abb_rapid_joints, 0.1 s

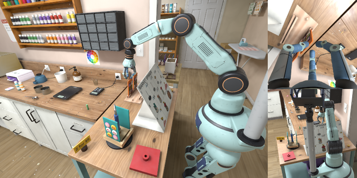R joints 10 36 74 1 58 -18, 619 -104 207, 13 -1 -99, 98 14 13, 23, tips 0 -20 146, 17 10 146, -17 10 147. Torso joints 315. Base. Camera 239 721 603, 33 -81 -49, -93 -35 -5
MoveAbsJ [9.8,36.0,73.6,1.4,58.2,-18.4], vmax, fine, tool0;
g_MoveTo 23.5;
Set_thumb [0.0,-19.9,146.4];
Set_index [17.1,9.5,146.4];
Set_middle [-17.2,9.7,146.8];
Set_torso [315.0];
Set_base [0.0,0.0,0.0];

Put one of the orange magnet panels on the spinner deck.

MoveAbsJ [12.4,42.0,63.9,1.6,66.3,-14.4], vmax, fine, tool0;
g_MoveTo 23.9;
Set_thumb [0.0,-19.4,146.6];
Set_index [16.5,9.7,146.5];
Set_middle [-17.8,9.8,146.7];
